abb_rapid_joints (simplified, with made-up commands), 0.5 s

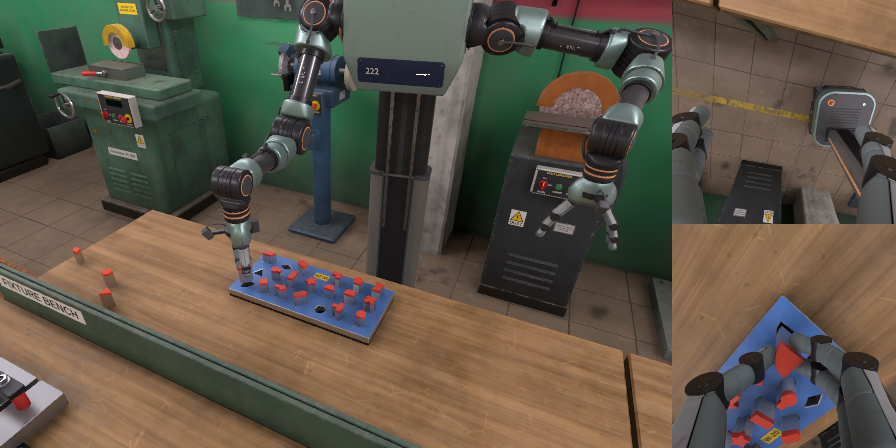R joints 27 6 69 5 -96 143, 559 -282 76, -1 0 -100, -82 -57 1, 10, tips 0 -14 145, 12 13 146, -12 13 147. L joints -23 84 112 -105 71 -67, 369 466 190, 0 0 -100, 0 -100 0, 126, tips 0 75 145, 12 -74 147, -12 -74 147. Torso joints 909. Base. Camera 1303 161 730, -82 -23 -53, -28 96 0
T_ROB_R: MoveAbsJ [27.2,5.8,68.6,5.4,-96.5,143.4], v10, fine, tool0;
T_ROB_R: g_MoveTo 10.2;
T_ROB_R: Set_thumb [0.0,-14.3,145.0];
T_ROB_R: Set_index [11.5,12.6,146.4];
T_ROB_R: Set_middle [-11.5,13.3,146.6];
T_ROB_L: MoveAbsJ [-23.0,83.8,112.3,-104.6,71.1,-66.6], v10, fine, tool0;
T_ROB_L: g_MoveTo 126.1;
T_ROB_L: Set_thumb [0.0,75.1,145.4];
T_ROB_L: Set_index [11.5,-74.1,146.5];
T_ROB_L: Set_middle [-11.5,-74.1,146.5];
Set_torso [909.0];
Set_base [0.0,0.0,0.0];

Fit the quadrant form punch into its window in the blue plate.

T_ROB_R: MoveAbsJ [28.1,5.5,64.8,5.0,-94.4,142.6], v40, fine, tool0;
T_ROB_R: g_MoveTo 0.0;
T_ROB_R: Set_thumb [0.0,-5.2,141.5];
T_ROB_R: Set_index [11.5,5.4,143.8];
T_ROB_R: Set_middle [-11.5,5.1,143.4];
T_ROB_L: MoveAbsJ [-23.2,84.0,112.3,-104.5,70.8,-66.5], v10, fine, tool0;
Set_base [0.0,-0.1,0.0];
